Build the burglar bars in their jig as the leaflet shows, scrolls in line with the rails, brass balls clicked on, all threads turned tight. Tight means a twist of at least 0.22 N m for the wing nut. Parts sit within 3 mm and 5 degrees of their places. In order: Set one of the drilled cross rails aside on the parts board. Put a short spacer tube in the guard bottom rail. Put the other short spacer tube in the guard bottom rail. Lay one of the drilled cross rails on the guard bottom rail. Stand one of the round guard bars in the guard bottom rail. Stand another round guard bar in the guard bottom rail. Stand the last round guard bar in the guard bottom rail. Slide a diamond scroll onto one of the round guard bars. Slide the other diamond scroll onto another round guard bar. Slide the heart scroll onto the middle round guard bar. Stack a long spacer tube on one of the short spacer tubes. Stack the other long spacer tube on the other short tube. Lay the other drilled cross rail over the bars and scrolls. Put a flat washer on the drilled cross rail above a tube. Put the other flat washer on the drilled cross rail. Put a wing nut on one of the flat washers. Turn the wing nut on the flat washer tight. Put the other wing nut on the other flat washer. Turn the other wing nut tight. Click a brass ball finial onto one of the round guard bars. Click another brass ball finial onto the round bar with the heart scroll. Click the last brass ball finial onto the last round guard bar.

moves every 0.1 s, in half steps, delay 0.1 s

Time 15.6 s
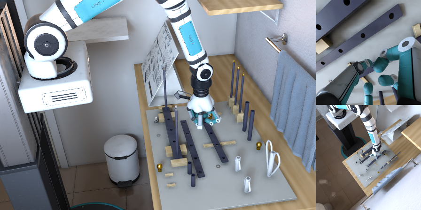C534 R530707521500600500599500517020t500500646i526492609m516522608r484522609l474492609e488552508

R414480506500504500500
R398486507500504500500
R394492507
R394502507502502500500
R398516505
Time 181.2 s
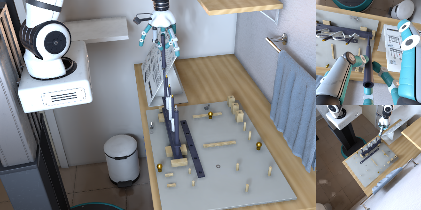C534 R499641562499600499561501579010t500487645i589471645m508511645r493510645l411471645e442513510

R498566498
R498572498
R498574498
R498574496
R498574496
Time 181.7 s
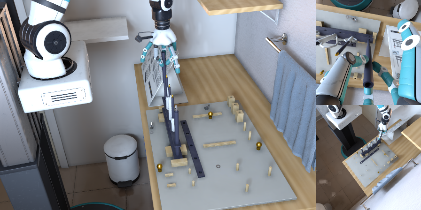C534 R499661562499600499561501579010t500487645i589471645m508511645r493510645l411471645e451520518

R500572498
R500560498
R498544498
R498528498
R498518498
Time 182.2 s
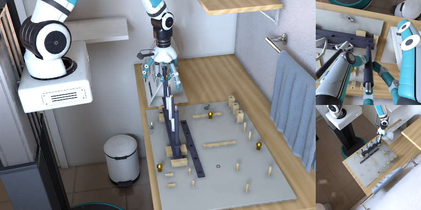C534 R499677563499600499561501579010t500487645i589471645m508511645r493510645l411471645e458528525

hold
hold
hold
hold
R498500498t500508495m496493496r504493496
Rt500501500m500499500r500499500
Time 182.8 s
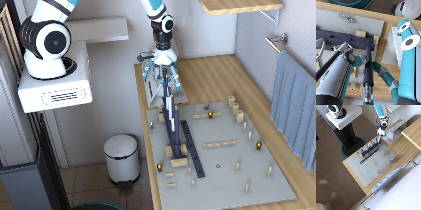C534 R499678563499600499561501579010t500487645i589471645m508511645r493510645l411471645e459529526

Rt500499500m500501500r500501500
R500492496m500501500r500501500
R498474496t500500499m500501499r500501499
R498450498t500499499i502499499m501501499r499501499l498500499
R498426498t500495500i503499499m503504500r496504500l497499499
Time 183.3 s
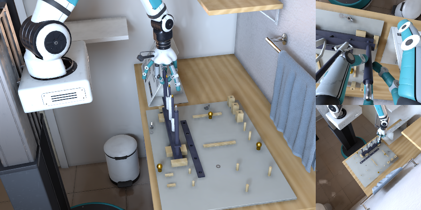C534 R499673563499600499561501579014t500485646i589471645m509513645r492512645l410471644e456526523

R500410496500498500500t500491500i513496493m505507501r494507501l487496493
R508400494500494500500i516495490m504506501r495506501l484495491
R518398492500488500500t500496501i515495490m503504501l485495490
R540412485500486500500i512496491l489496491
R562436480500486500500i508497493l495498495
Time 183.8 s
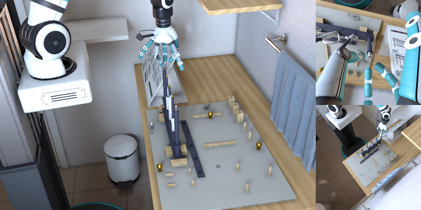C534 R502649561500600500556500583030t500476646i605466635m513519646r487518646l393465635e447515512

R577480474500484500500i505498495l497499497
R585522470500484500500i503499497
R583552468500486500500
R575568470500488500500
R565578470500488498500
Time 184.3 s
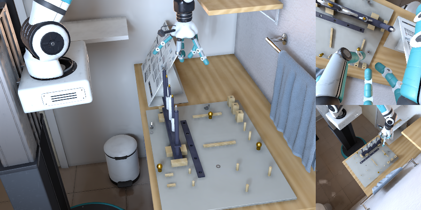C534 R524652554499600500544501590031t500477647i612463629m513519646r486519646l395466636e461524513

R559584472500488498500
R551588473500488498500l495499496
R545592475502488498500
R539596475502488498500
R531598473500486498500l496499496
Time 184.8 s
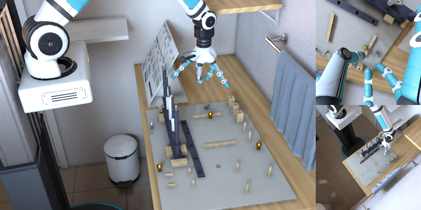C534 R539677547499600500533500594031t500477647i613463629m513519646r486519646l391465633e479542516

R513592476500484498500l496499496
R495580478502482498500
R476548483502486498500
R464518489500492498500l496498496
R474502495
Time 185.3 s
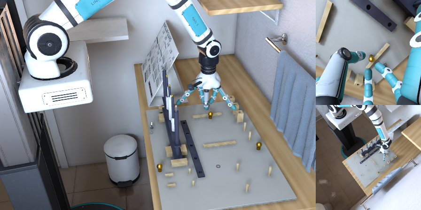C534 R539697542500600500520500598031t500477647i613463629m513519646r486519646l390465632e484551517

hold
hold
hold
hold
R492498498
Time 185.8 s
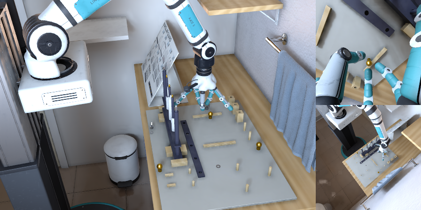C534 R537697542500600500519500598031t500477647i613463629m514519646r486519646l388464630e484551517

R488498496
R488498496
R488498496
R490498498
R492498498
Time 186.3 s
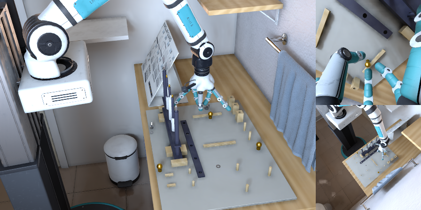C534 R535697542500600500519500598031t500477647i613463629m514519646r486519646l388464630e483550517

R494498496
hold
hold
hold
hold
R514498484
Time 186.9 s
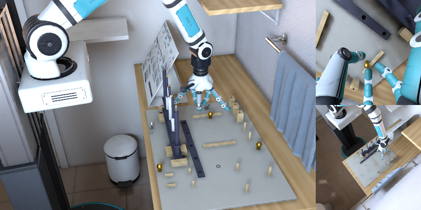C534 R534697541500600500519500598031t500477647i613463629m514519646r486519646l388464630e483549517

R529498465
R529498453
R521498449
R515498450
R513498452
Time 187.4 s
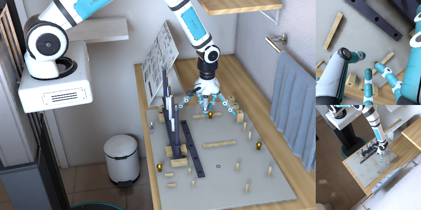C534 R540697531500600500519500598031t500477647i613463629m514519646r486519646l388464630e487550510

R511498452
R509498452
R507498454
R505498456
R503498458
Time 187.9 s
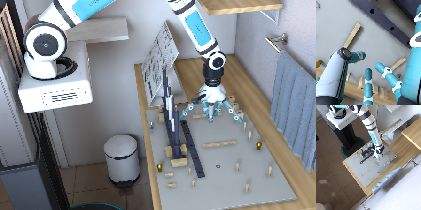C534 R543697518500600500519500598031t500477647i613463629m514519646r486519646l388464630e488550503

R501498458
R499498462
R497498464
R493498466
R491498468
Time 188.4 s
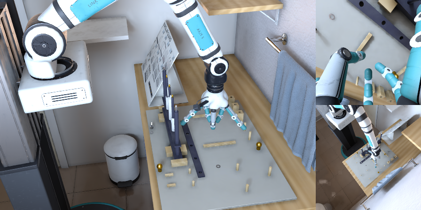C534 R543697508500600500519500598031t500477647i613463629m514519646r486519646l388464630e489548497

R485498478
R482498488
R484498494
R486500496
R488498496
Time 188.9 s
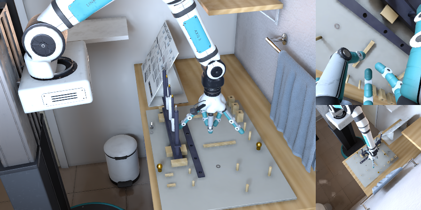C534 R540697504500600500519500598031t500477647i613463629m514519646r486519646l388464630e488547496

R490498498
R494498498
hold
hold
hold
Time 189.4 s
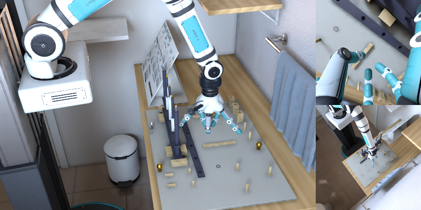C534 R538697504500600500519500598031t500477647i613463629m514519646r486519646l388464630e488546496

hold
R522498499502500500500t500496500m502503501r498503501
R544498495504498500500t500493500m504506501r496506501
R545502471508494500500t500491500m506507500r495508500
R535506445514490502500r496506500
R514508422520488501500
